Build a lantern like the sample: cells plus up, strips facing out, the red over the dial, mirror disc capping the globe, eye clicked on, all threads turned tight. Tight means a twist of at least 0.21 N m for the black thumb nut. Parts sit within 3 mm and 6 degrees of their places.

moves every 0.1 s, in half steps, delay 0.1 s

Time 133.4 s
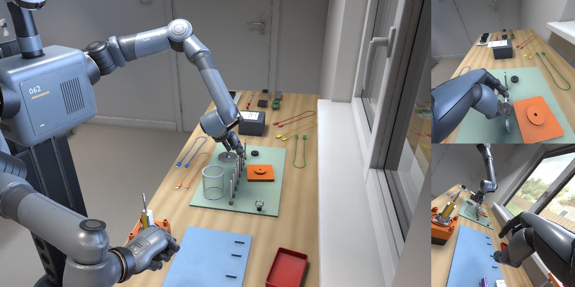C529 R469657398531587539554450568018t517523623i526570625m506544575r487540567e379613417 L521680543548587493508488401002t517467624i525440625m506456575r487460567e469578577

Lt501493497i499508497m500500498r500500498
Lt502488496i499512495m500500497r500500497
hold
Lt502487497m500500497r500500497
Lm500500497r500500497
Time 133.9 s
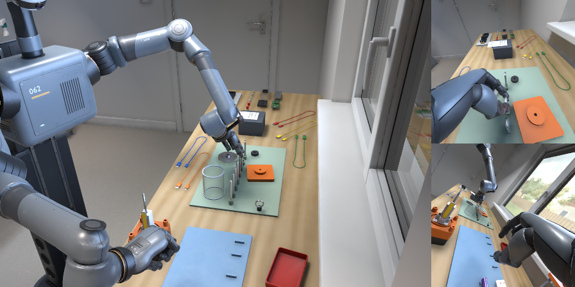C529 R469657398531587539554450568018t517523623i526570625m506544575r487540567e379613417 L521680543548587493508488401000t516466623i524442625m506456572r487460564e469578577

Lt503488496i499511496m500500497
Lm500500497r500500497
hold
L501498502m500500497r500500497
L500488500
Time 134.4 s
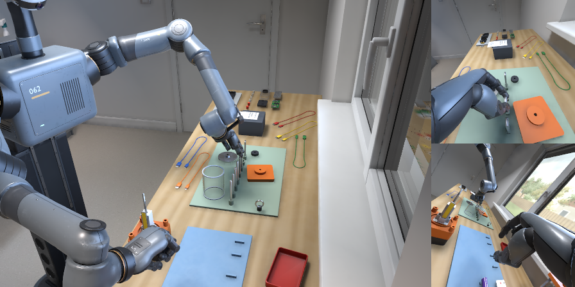C529 R469658398531587539554450568018t517523623i526570625m506544575r487540567e379613417 L521680543548587493508488401000t516465623i525442625m506456568r487460560e469578577

L500480500m500500497r500499498
L498484501
hold
Lm500499499r500499499
hold
